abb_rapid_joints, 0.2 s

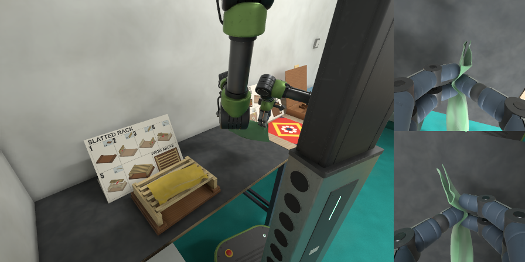R joints -41 -20 121 -41 -107 -86, 304 -118 232, 0 0 -100, -46 89 0, 0, tips 0 -4 142, 12 8 145, -12 7 145. L joints -28 4 98 23 -69 143, 472 -31 232, 0 0 -100, 45 -89 0, 0, tips 0 4 142, 12 -8 145, -12 -7 145. Torso joints 833. Base. Camera -393 563 734, 79 -34 -51, -41 -91 -2
T_ROB_R: MoveAbsJ [-41.1,-20.1,120.6,-40.8,-106.6,-86.2], vmax, fine, tool0;
T_ROB_R: g_MoveTo 0.0;
T_ROB_R: Set_thumb [0.0,-4.2,142.0];
T_ROB_R: Set_index [11.5,8.1,145.4];
T_ROB_R: Set_middle [-11.5,7.3,144.9];
T_ROB_L: MoveAbsJ [-27.9,3.7,97.9,23.4,-68.7,142.6], vmax, fine, tool0;
T_ROB_L: g_MoveTo 0.0;
T_ROB_L: Set_thumb [0.0,4.4,141.8];
T_ROB_L: Set_index [11.5,-7.6,144.7];
T_ROB_L: Set_middle [-11.5,-6.9,145.2];
Set_torso [833.5];
Set_base [0.0,0.0,0.0];

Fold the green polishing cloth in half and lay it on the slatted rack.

T_ROB_R: MoveAbsJ [-41.1,-20.1,120.7,-40.8,-106.6,-86.2], vmax, fine, tool0;
T_ROB_R: Set_thumb [0.0,3.7,138.3];
T_ROB_R: Set_index [11.5,-1.2,141.2];
T_ROB_R: Set_middle [-11.5,-0.1,141.6];
T_ROB_L: MoveAbsJ [-27.9,3.7,98.0,23.4,-68.7,142.6], vmax, fine, tool0;
T_ROB_L: Set_thumb [0.0,-2.9,138.4];
T_ROB_L: Set_index [11.5,0.1,141.5];
T_ROB_L: Set_middle [-11.5,1.5,141.8];
Set_base [-15.3,-1.8,6.8];
